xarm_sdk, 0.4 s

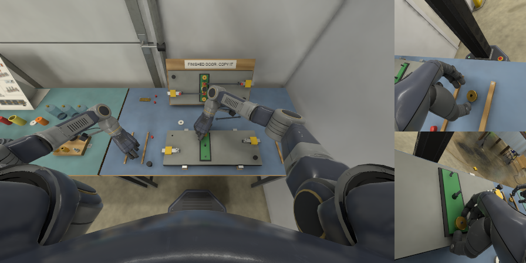R 448 -39 42, 0 0 -100, -84 54 0, 18, tips 17 24 106, 17 70 108, 6 43 74, -10 40 66, -22 39 59. L 347 335 46, 0 0 -100, 71 70 0, 37, tips 15 -21 124, 24 -73 125, 7 -73 125, -10 -40 66, -21 -39 60. Base. Head 0 60. Camera 100 1 692, 50 0 -87, 0 -100 0
right.set_servo_cartesian([448.4, -38.7, 41.7, 179.8, 0.1, -123.0])
right.set_gripper_position(158)
right.move_thumb(16.7, 23.9, 106.3)
right.move_index(16.9, 70.2, 107.7)
right.move_middle(6.5, 43.4, 73.9)
right.move_ring(-10.1, 40.1, 65.8)
right.move_little(-21.7, 39.4, 59.4)
left.set_servo_cartesian([346.6, 334.9, 45.5, 179.9, 0.0, 134.8])
left.set_gripper_position(330)
left.move_thumb(14.9, -20.8, 124.2)
left.move_index(23.5, -73.0, 125.2)
left.move_middle(6.6, -73.2, 125.1)
left.move_ring(-9.8, -40.2, 65.6)
left.move_little(-21.4, -39.2, 59.5)
base.move(0.0, 0.0, 0.0)
head.move(0.0, 60.1)

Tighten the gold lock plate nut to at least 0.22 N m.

right.set_servo_cartesian([449.2, -39.9, 40.6, 179.8, -0.1, -123.6])
right.set_gripper_position(82)
right.move_thumb(17.7, 28.9, 106.3)
right.move_index(17.7, 61.6, 107.7)
right.move_middle(6.5, 43.6, 73.7)
right.move_ring(-10.1, 40.2, 65.9)
right.move_little(-21.2, 39.6, 58.4)
left.set_servo_cartesian([346.9, 335.5, 45.2, 179.9, 0.0, 134.8])
left.set_gripper_position(328)
left.move_thumb(15.0, -20.5, 124.2)
left.move_index(23.5, -73.3, 125.1)
left.move_middle(6.6, -73.1, 125.8)
left.move_ring(-9.8, -40.3, 65.8)
left.move_little(-20.8, -39.2, 59.1)
base.move(0.2, 0.1, 0.0)
head.move(0.1, 60.0)
